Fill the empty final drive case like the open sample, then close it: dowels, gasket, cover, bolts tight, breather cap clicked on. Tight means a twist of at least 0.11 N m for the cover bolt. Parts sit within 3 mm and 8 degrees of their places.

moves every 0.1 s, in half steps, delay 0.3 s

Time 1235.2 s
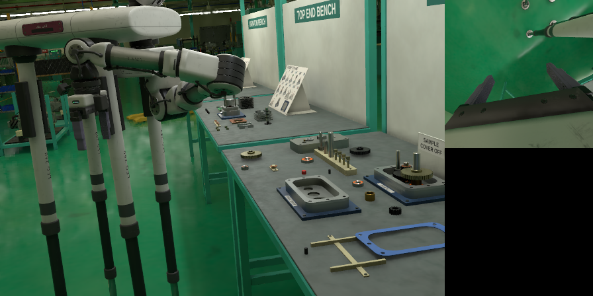C514 R411562539500600500525500597110e499526544

hold
hold
B504498500
B513494500
B521490500
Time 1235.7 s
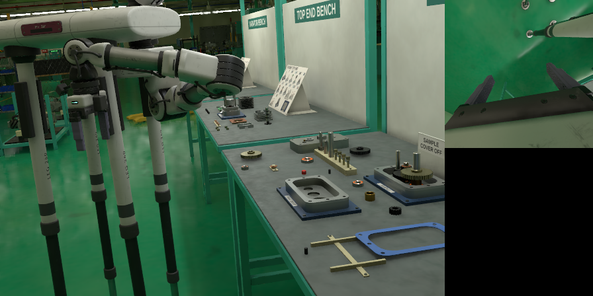C514 R411562539500600500525500597110e498526544

B521490500
B511494500
hold
hold
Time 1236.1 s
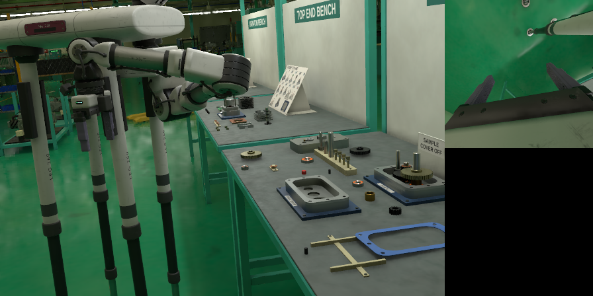C514 R417562533500600500525500597110e504526539

hold
hold
hold
hold
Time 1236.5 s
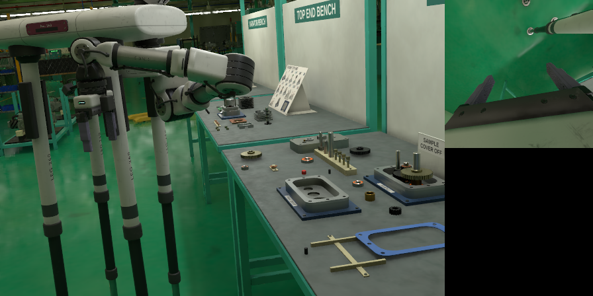C514 R417562533500600500525500597110e505526538

hold
hold
B496502500
B487506500
B479509500
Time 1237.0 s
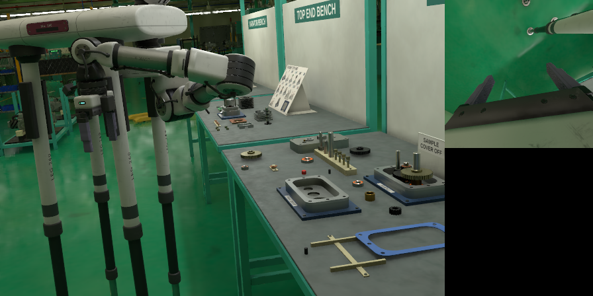C514 R417562533500600500525500597110e505526538

B479509500
B488505500
hold
hold
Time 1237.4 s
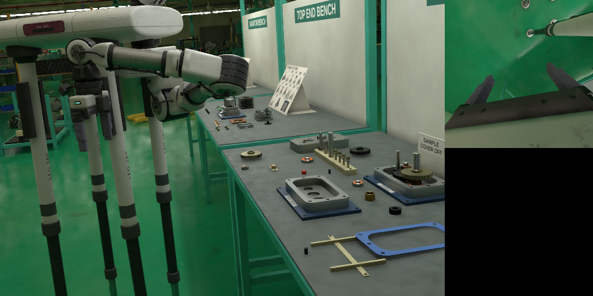C514 R412562537500600500525500597110e501526542

hold
hold
hold
hold
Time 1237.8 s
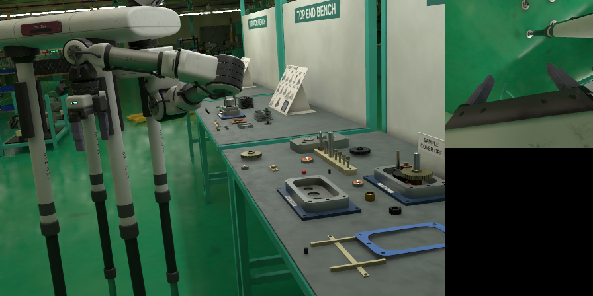C514 R411562538500600500525500597110e498526544

B501500500
B508497500
B517492500
B523489500
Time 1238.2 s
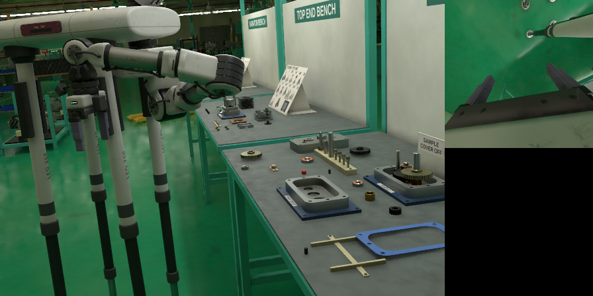C514 R411562538500600500525500597110e498526544

B518491500
hold
hold
hold
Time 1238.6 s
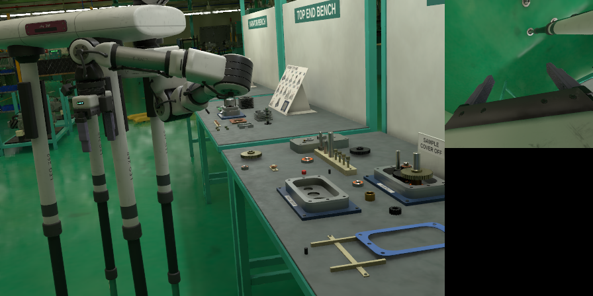C514 R417562533500600500525500597110e503526539

hold
hold
hold
hold
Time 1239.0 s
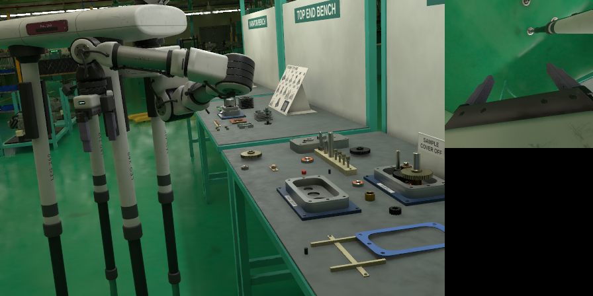C514 R417562533500600500525500597110e505526538

hold
hold
B493503500
B484508500
B478511500
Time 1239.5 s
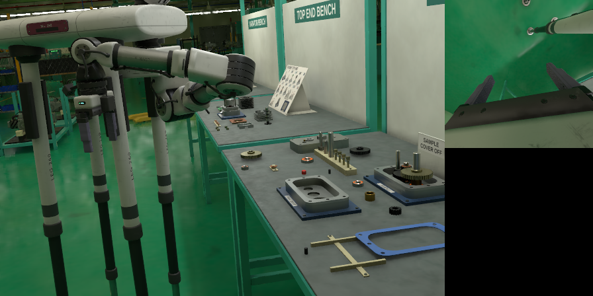C514 R417562533500600500525500597110e505526538

B483509500
hold
hold
hold
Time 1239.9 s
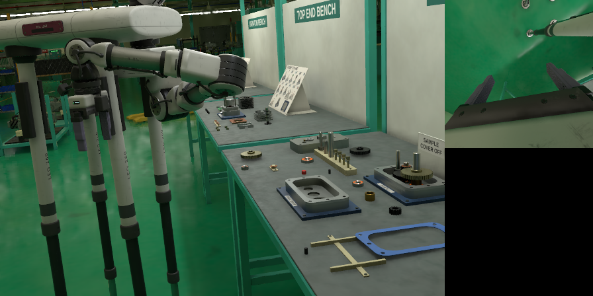C514 R411562539501600500525500597110e498526544

hold
hold
hold
hold
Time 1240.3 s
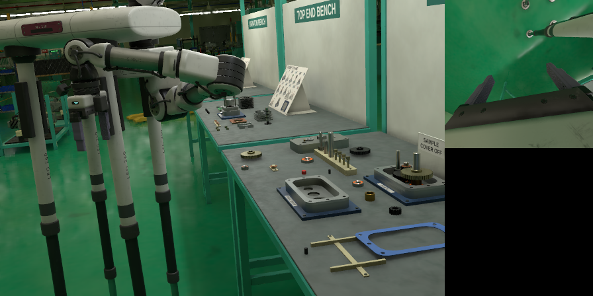C514 R411562538500600500525500597110e499526544

B499497500
B497490500
B495483500
B494480500
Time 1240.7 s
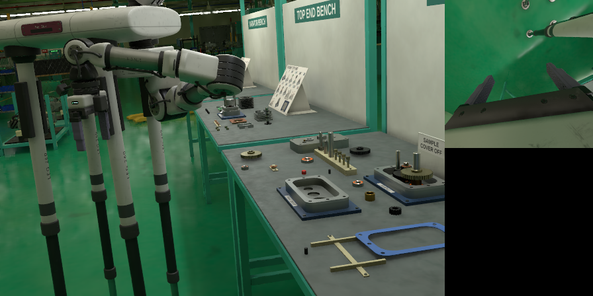C514 R411562538500600500525500597110e498526543

B495483500
hold
hold
hold
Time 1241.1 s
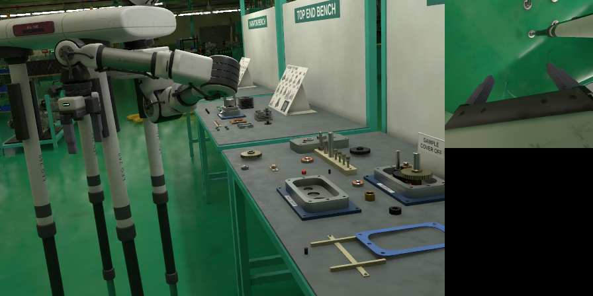C514 R407562532500600500525500597110e495526538

hold
hold
hold
hold
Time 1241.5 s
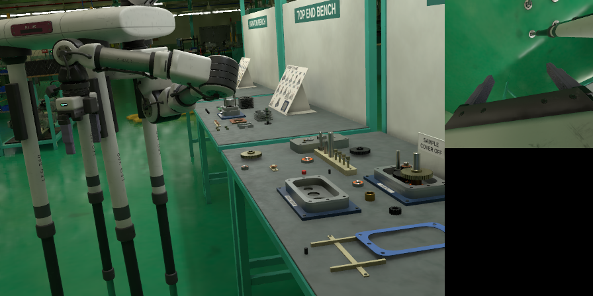C514 R407562531500600500525500597110e494526536

B500501500
B501507500
B503515500
B505521500
B504520500
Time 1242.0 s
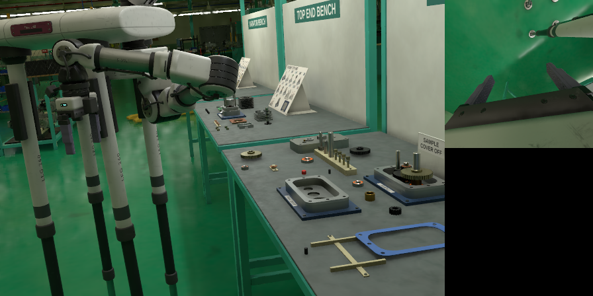C514 R407562531500600500525500597110e494526537

B503513500
hold
hold
hold
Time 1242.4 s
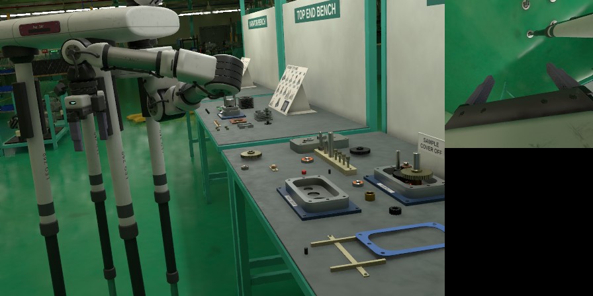C514 R411562538500600500525500597110e498526543

hold
hold
hold
B501499500
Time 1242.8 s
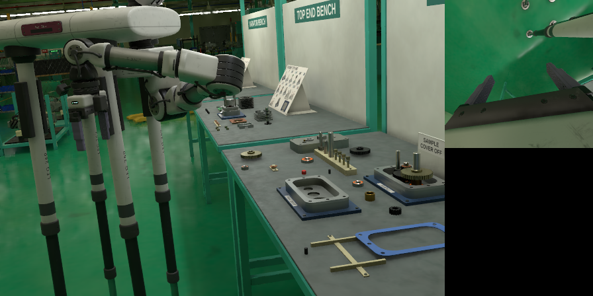C514 R411562539500600500525500597110e498526544

B507495500
B515490500
B519487500
B514491500
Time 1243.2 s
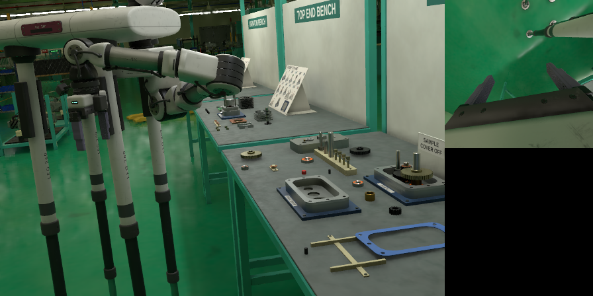C514 R412562538500600500525500597110e499526543

hold
hold
hold
hold
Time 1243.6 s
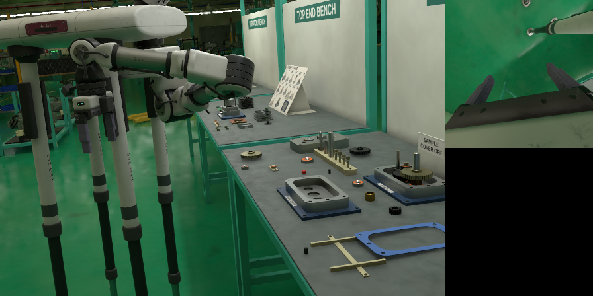C514 R417562532500600500525500597110e504526538

hold
hold
hold
hold
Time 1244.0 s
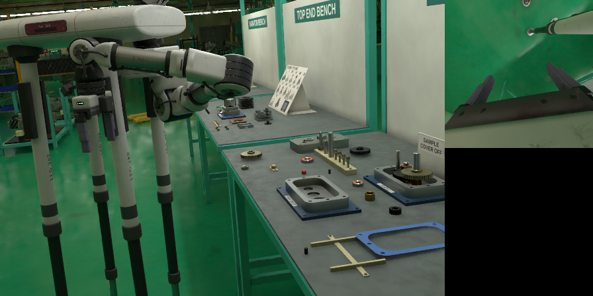C514 R416562533500600500525500597110e503526538

B498500500
B490501500
B478503500
B472503500
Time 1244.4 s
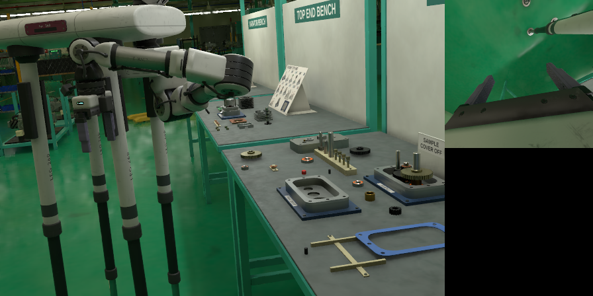C514 R416562533500600500525500597110e503526539

B478502500
hold
hold
hold
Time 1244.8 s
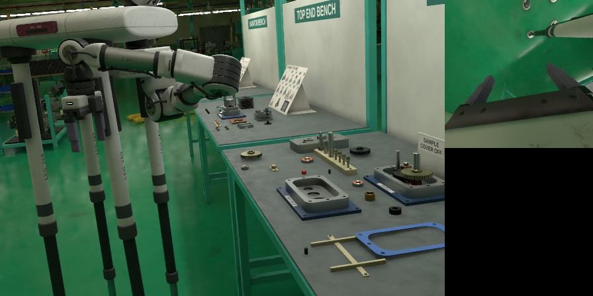C514 R406562537501600500525500597110e494526542

hold
hold
hold
hold
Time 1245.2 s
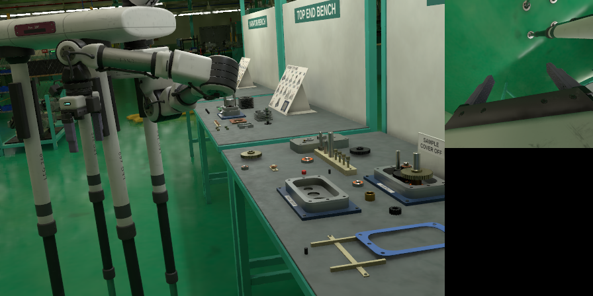C514 R407562537500600500525500597110e494526542

hold
hold
B506497500
B515493500
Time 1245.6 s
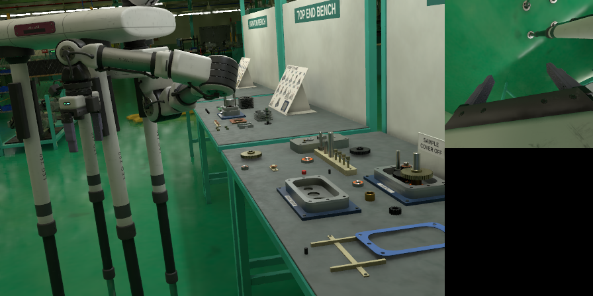C514 R407562537500600500525500597110e494526542

B521491500
B517492500
hold
hold
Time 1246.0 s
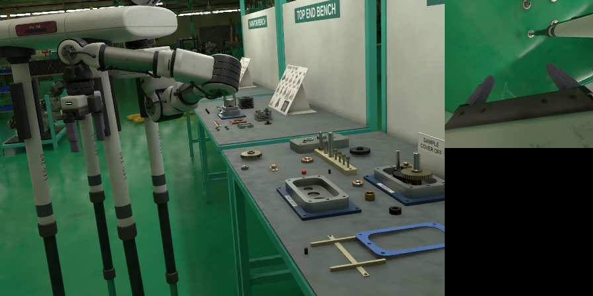C514 R411562533500600500525500597110e499526538

hold
hold
hold
hold
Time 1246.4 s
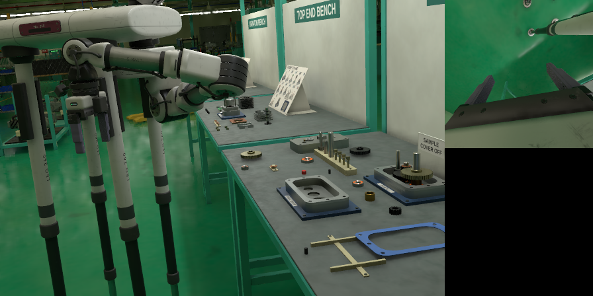C514 R413562532500600500525500597110e500526537

hold
hold
hold
B493503500
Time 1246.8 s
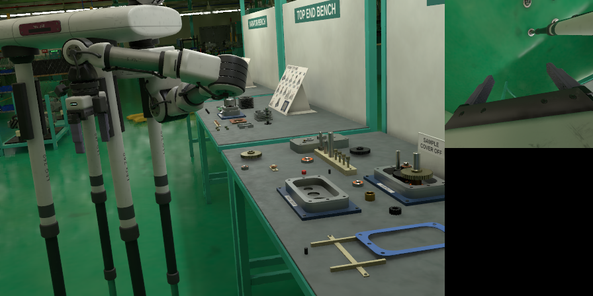C514 R413562532500600500525500597110e500526537

B483508500
B477512500
B482510500
hold
hold
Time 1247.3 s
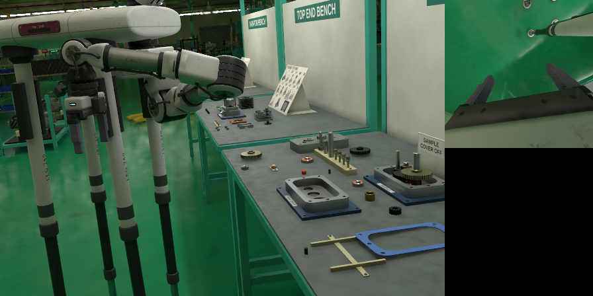C514 R409562535500600500525500597110e495526541

hold
hold
hold
hold
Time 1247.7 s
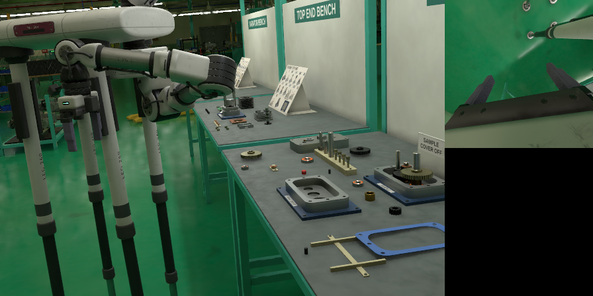C514 R406562537500600500525500597110e493526543

hold
B506498500
B515493500
B521491500
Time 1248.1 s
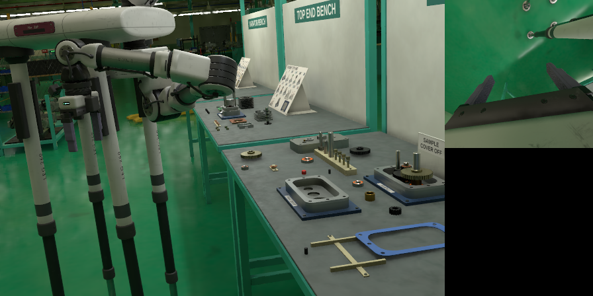C514 R407562537500600500525500597110e494526543

B517492500
hold
hold
hold
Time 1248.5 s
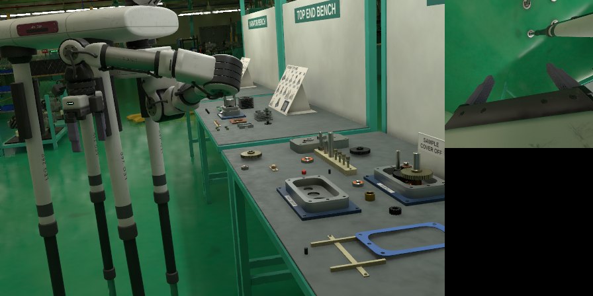C514 R412562533500600500525500597110e500526538

hold
hold
hold
hold
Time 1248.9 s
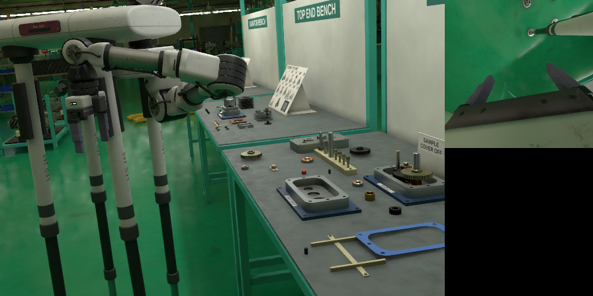C514 R412562533500600500525500597110e500526538

B497501500
B489503500
B480506500
B479506500
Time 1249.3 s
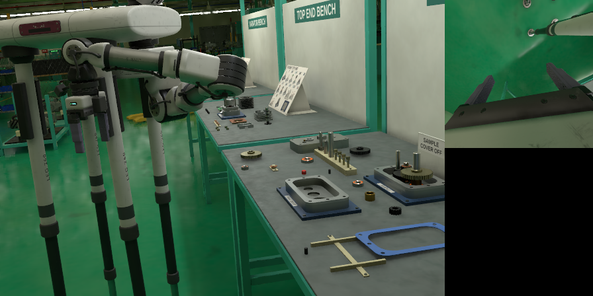C514 R412562533500600500525500597110e499526538

B488504500
hold
hold
hold
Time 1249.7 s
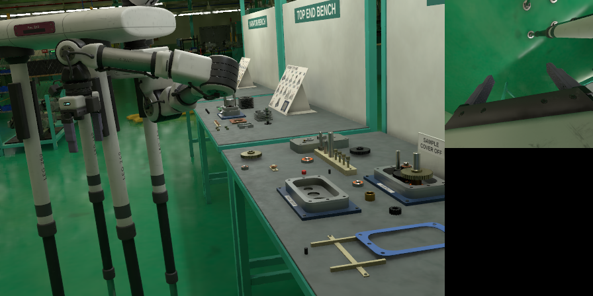C514 R406562536500600500525500597110e494526542

hold
hold
hold
hold
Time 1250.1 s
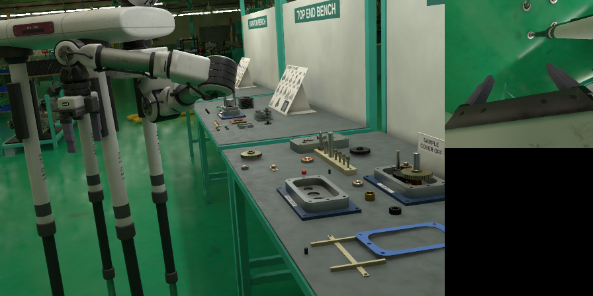C514 R406562537500600500525500597110e493526542

hold
B504499500
B513495500
B521491500
B521491500
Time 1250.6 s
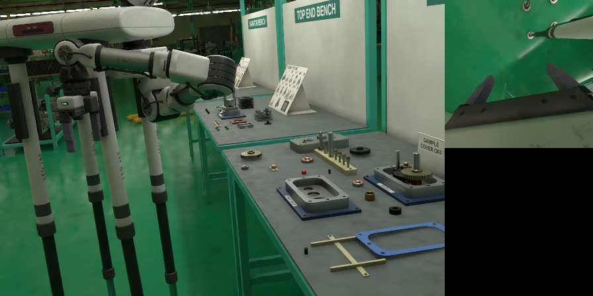C514 R406562537500600500525500597110e494526542

hold
hold
hold
hold
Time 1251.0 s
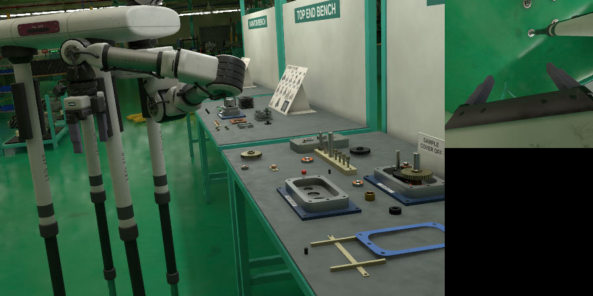C514 R413562531500600500525500597110e500526537

hold
hold
hold
hold
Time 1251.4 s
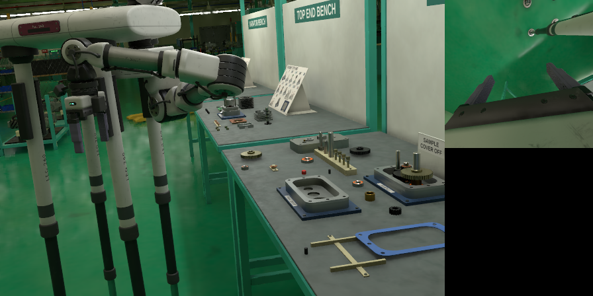C514 R412562532500600500525500597110e500526537

hold
B497502500
B488506500
B480510500
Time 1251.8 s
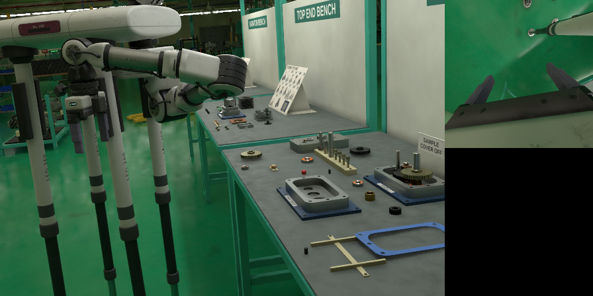C514 R412562532500600500525500597110e500526537

B480510500
B489506500
hold
hold
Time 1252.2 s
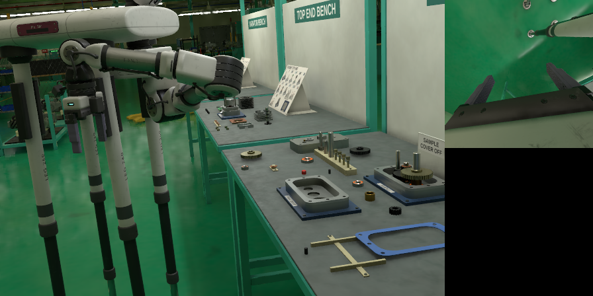C514 R409562535500600500525500597110e496526540

hold
hold
hold
hold
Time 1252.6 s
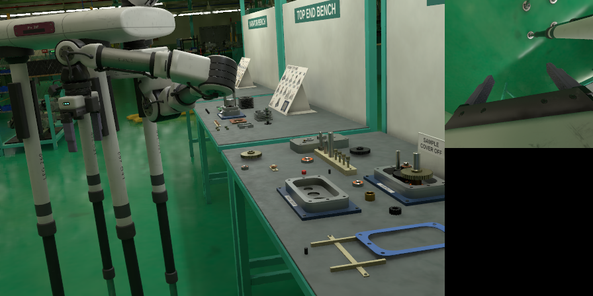C514 R407562537500600500525500597110e494526543

hold
hold
B504499500
B513495500
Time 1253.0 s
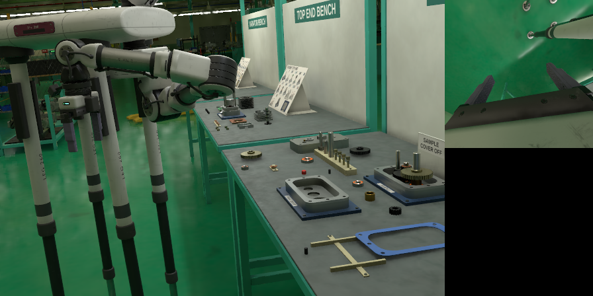C514 R406562537500600500525500597110e494526543

B522492500
B522492500
B512496500
hold
hold
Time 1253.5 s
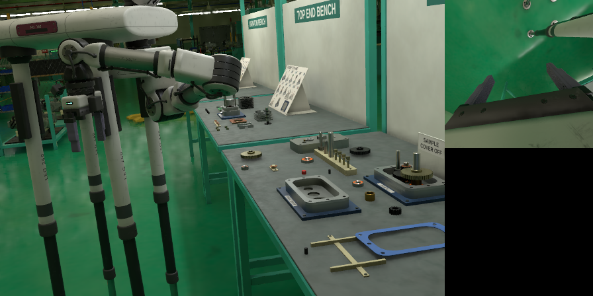C514 R411562534500600500525500597110e498526540

hold
hold
hold
hold
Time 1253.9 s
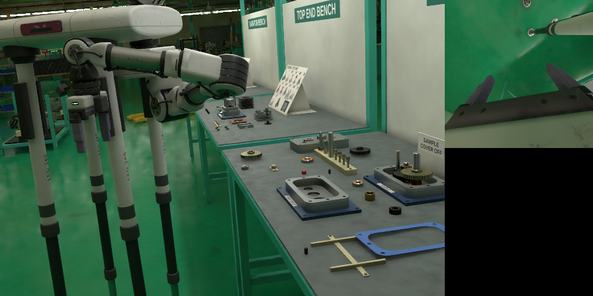C514 R413562533500600500525500597110e501526538

hold
hold
B498503500
B494509500
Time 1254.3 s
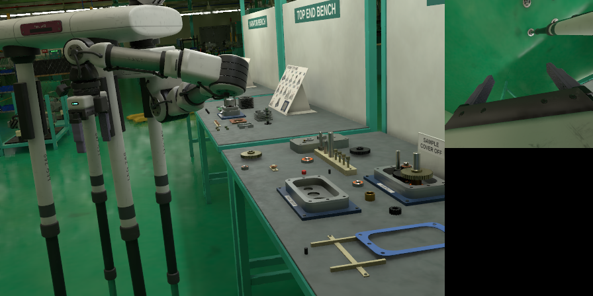C514 R413562533500600500525500597110e501526538

B490516500
B490518500
B493512500
hold
hold
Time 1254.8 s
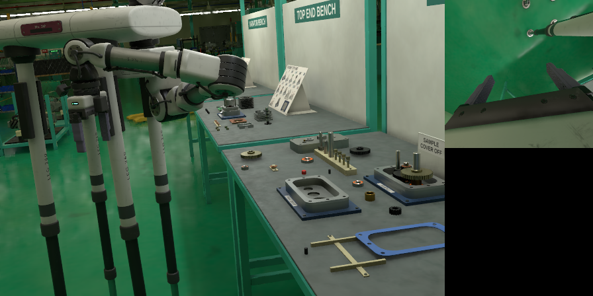C514 R412562536500600500525500597110e499526542

hold
hold
hold
hold
